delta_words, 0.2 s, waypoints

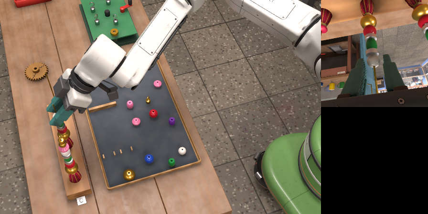R -265 912 600, -61 77 -20, 32 0 -95, 32. Base. Camera 1095, 0 83 56, 100 0 0

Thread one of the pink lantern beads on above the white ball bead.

R right 8 up 2 away 3 tipaway 0 B500500500
